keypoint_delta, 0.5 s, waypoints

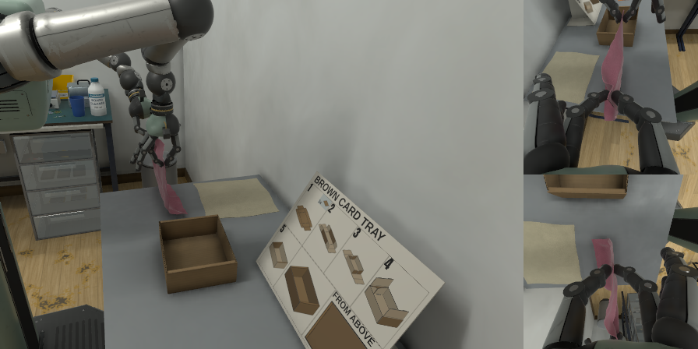R -252 471 979, 0 100 0, -91 0 -41, 0, tips 0 -7 147, 23 78 145, 0 10 148, -23 87 141. L -338 470 1172, 47 62 -63, -87 18 -47, 0, tips 0 10 146, 23 -89 140, 0 -8 149, -23 -78 145. Base. Camera 670, 3 45 89, 100 -8 0

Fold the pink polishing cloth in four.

R547445514503500504495500501t500513494i500501500m500483493r500500500 L545445514498502498505500503t500489496i500499499m500517492r500500500 B500499500
